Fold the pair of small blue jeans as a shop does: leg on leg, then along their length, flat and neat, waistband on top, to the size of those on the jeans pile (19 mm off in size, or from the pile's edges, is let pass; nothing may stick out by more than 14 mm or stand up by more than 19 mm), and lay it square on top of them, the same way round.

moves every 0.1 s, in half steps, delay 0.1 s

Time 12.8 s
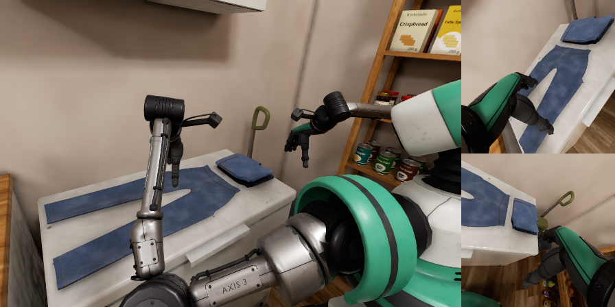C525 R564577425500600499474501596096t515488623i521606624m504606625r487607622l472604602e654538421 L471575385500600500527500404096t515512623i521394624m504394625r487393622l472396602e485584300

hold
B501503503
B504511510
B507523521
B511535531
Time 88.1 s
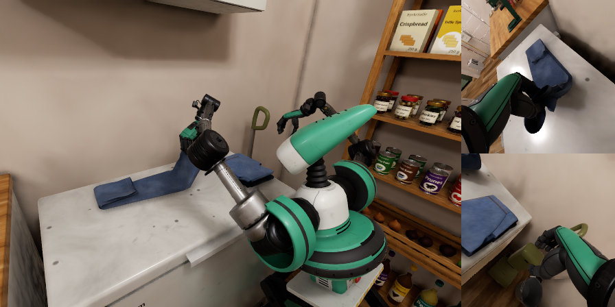C525 R577591518494600503418493557046t514516624i521577626m504578626r488578622l473580609e665598497 L464602471510599507578488562005t515463624i522442625m504444625r487448621l472447609e490567399

L453474460504500494500
L450474459504500494500
L450478457504500494500e485494465
L450480457504500494500e487496464
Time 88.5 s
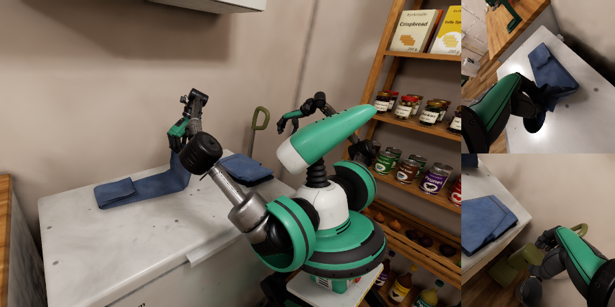C525 R577591518494600503418493557046t514516624i521577626m504578626r488578622l473580609e665598496 L455597462514598511577482561005t515463624i522442625m504444626r487448621l472447609e486566392

L450484457504500494500e486500467
L449488455504498494500e484504470
L450492457505498496500
L450496459505500496500
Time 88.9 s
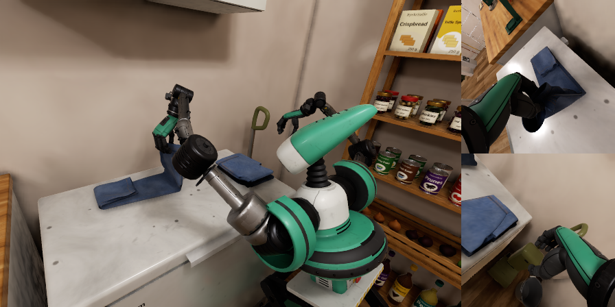C525 R577591518494600503418493557046t514516624i521577626m504578626r488578622l473580609e665598496 L444594453518597514576477561005t515463624i522442625m504444626r487448621l472447609e483567385

L450502459504500494500
L452508458504500494500
L452514458504500494500
L450516459504500494500
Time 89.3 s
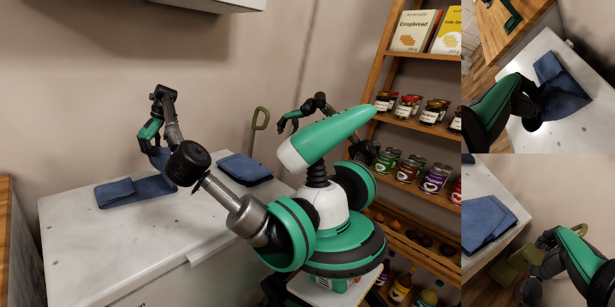C525 R577591518494600503418493557046t514516624i521577626m504578626r488578622l473580609e665598496 L434595445522596517575472560005t515463624i522442625m504444626r487448621l472447609e479570380

L450520459504498494500e487514477
L453524460504498494500e490514474
L456524461505498496500e487514477
L459526464505498496500e488516479
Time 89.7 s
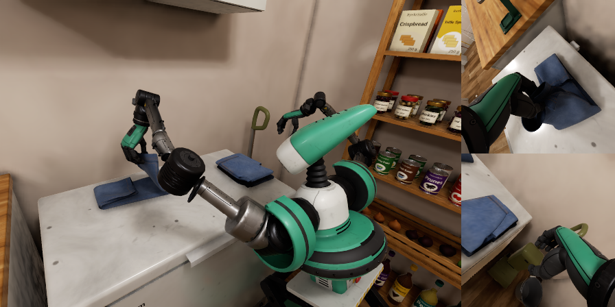C525 R577591518494600503418493557046t514516624i521577626m504578626r488578622l473580609e665598497 L424600437526594521573467560005t515463624i522442625m504444626r487448621l472447609e477573375

L461526465505498496500
L464526466504500494500
L465524470503500497500
L469526473503498497500
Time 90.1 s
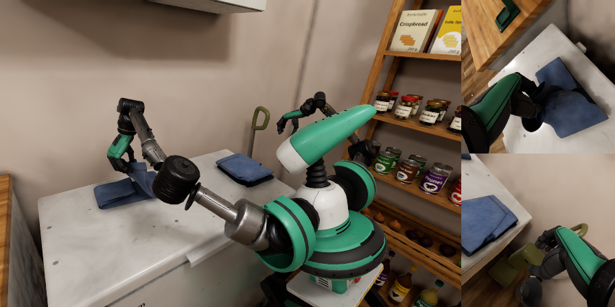C525 R577591518494600503418493557046t514516624i521577626m504578626r488578622l473580609e665598497 L416605430530593524571462559005t515463624i522442625m504444626r487448621l472447609e474576372

L471528474
L472528476503500497500
L475528478
L475530479501498497500
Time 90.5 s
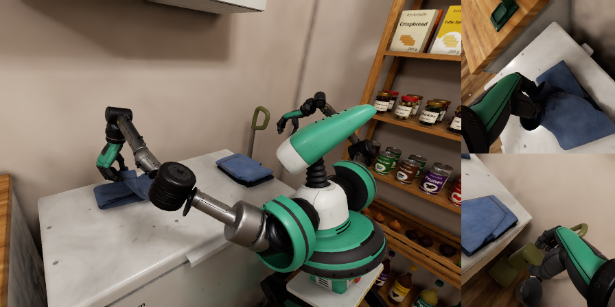C525 R577591518494600503418493557046t514516624i521577626m504578626r488578622l473580609e665598497 L410611425531591526570459559005t515463624i522442625m504444626r487448621l472447609e473580370

L478530481502498499500
L478532482502498499500
L481530484502500499500
L483530483501500497500
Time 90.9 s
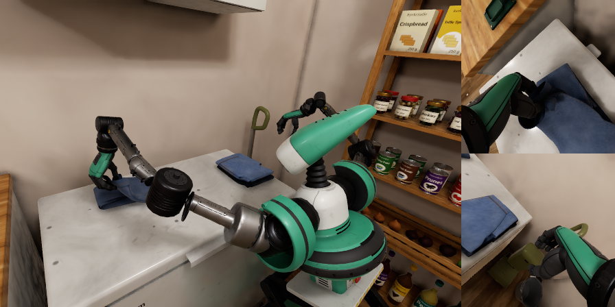C525 R577591518494600503418493557046t514516624i521577626m504578626r488578622l473580609e665598497 L406618421532591527569458559005t515463624i522442625m504444626r487448621l472447609e471583369

L484528485
L485526489502500499500
L488524490502498499500e499504496
L489522489
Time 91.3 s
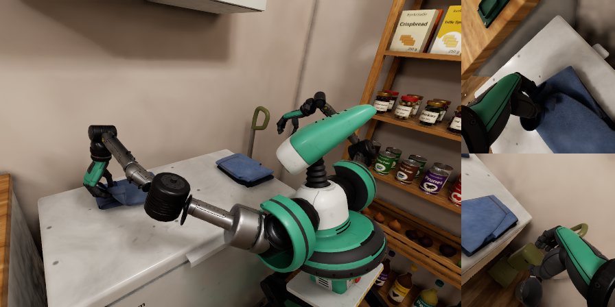C525 R577591518494600503418493557046t514516624i521577626m504578626r488578622l473580609e665598497 L402624418533590528569456558005t515463624i522442625m504444626r487448621l472447609e470586368

L493512492
hold
hold
hold
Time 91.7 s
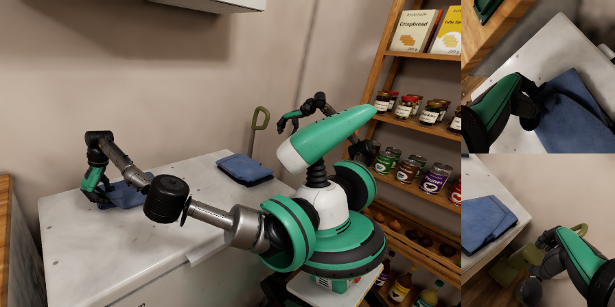C525 R577591518494600503418493557046t514516624i521577626m504578626r488578622l473580609e665598497 L401626417533590528568456559005t515463624i522442625m504444626r487448621l472447609e470586367

L502498499
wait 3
L503498501
L503500503500502500500
L505500502
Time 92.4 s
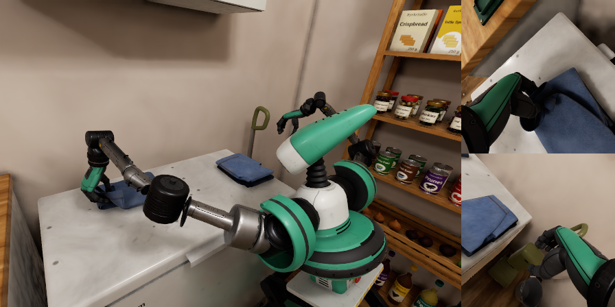C525 R577591518494600503418493557046t514516624i521577626m504578626r488578622l473580609e665598497 L402626417533590528568456559005t515463624i522442625m504444626r487448621l472447609e470586367

L507500502
L507500502
L505500502
hold
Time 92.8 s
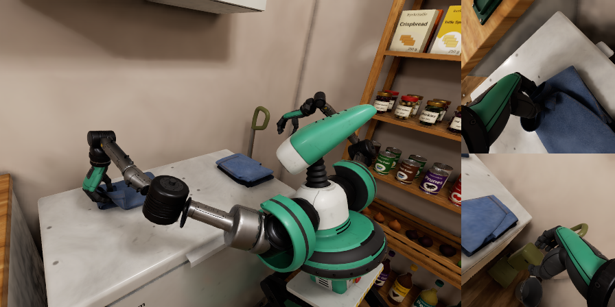C525 R577591518494600503418493557046t514516624i521577626m504578626r488578622l473580609e665598497 L403627418533590528569456558005t515463624i522442625m504444626r487448621l472447609e470586366

hold
hold
L500498500498500501500t501492497i499502499m500502499r500497501l499497501
L500498500497500503500t500507500i500490501m500489501r500489502l498486503
L502496499496500506500t500524501i500478501m500477501r500471501l498473502
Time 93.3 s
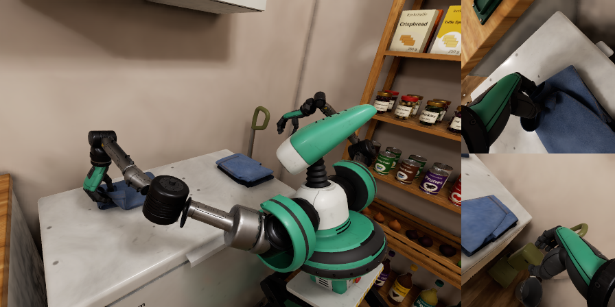C525 R577591518494600503418493557046t514516624i521577626m504578626r488578622l473580609e665598497 L403627418533591527569458559007t515463624i521440625m504442626r487445622l471443611e470586366

L502496499496500506500t500529500i500477500m501474499r500469499l502475500
L499496498494500507500t500524500i500480499l502480498
L499496498494500507500t500512499i500490499m500489499r500490499l502489497
L499494498495500508500l500493498
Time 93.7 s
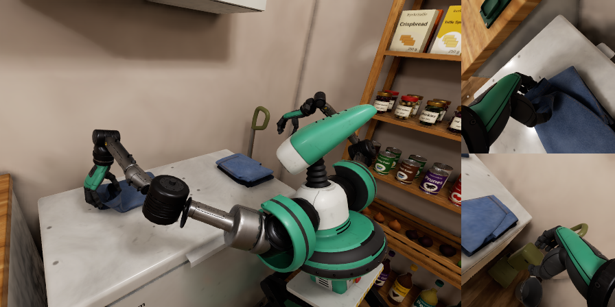C525 R577591518494600503418493557046t514516624i521577626m504578626r488578622l473580609e665598497 L403626418528593524571463560062t515492625i521415625m504416625r487414622l472415610e470585365

L499494498493500509500t500501500
L499494498493500509500
L500494500493500509500
L500494500493500509500
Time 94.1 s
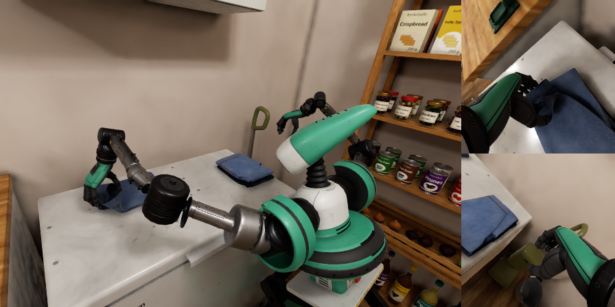C525 R577591518494600503418493557046t514516624i521577626m504578626r488578622l473580609e665598497 L402625417522596519573471562064t515493625i521414625m504414625r487414622l472411609e471584365

L499494498493500509500
L499492498493500509500
L499492498493500509500
L500494500493500509500
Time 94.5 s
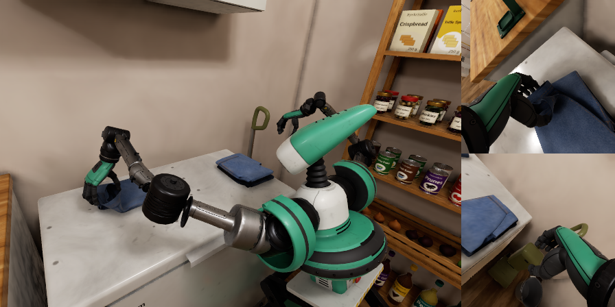C525 R577591518494600504418493557046t514516624i521577626m504578626r488578622l473580609e665598497 L402624417516598514575479563064t515493625i521414625m504414625r487414622l472411609e471583364

L499494498493500509500
L499494498492500507500
L499492498494500507500
L499492498494500507500
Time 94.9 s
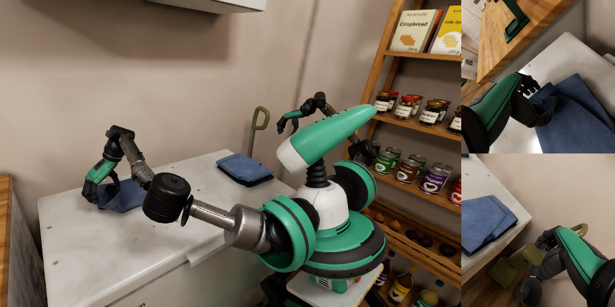C525 R577591518494600503418493557046t514516624i521577626m504578626r488578622l473580609e665598497 L401623416510599509576487564064t515493625i521414625m504413625r487414622l472411609e471582364

L499494498494500507500
L500496500496500506500
L500496500498500505500
hold
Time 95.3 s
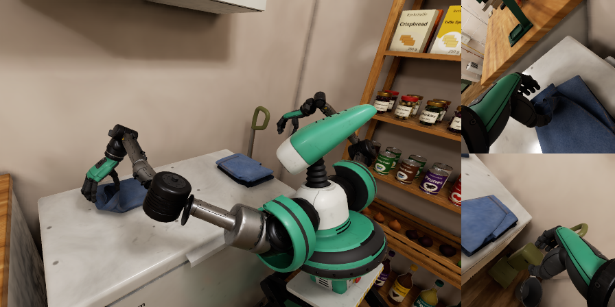C525 R577591518494600503418493557046t514516624i521577626m504578626r488578622l473580609e665598497 L401622416506600505576492564064t515493625i521414625m504413625r487414622l472411609e472582364

L499498498498500501500
hold
hold
L497498499
L494498496499500503500
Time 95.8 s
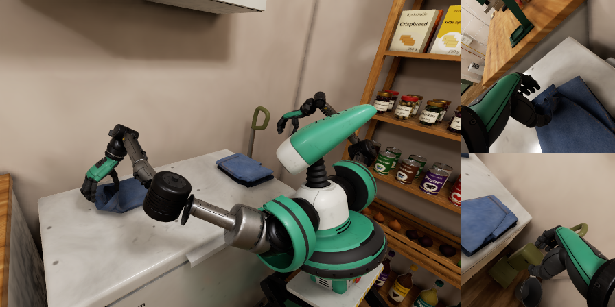C525 R577591518494600503418493557046t514516624i521577626m504578626r488578622l473580609e665598497 L401622416506600505576493564064t515493625i521414625m504413625r487414622l472411609e472582365

L491496493
L489496489497498503500
L489494489497498503500
L490492491497500503500
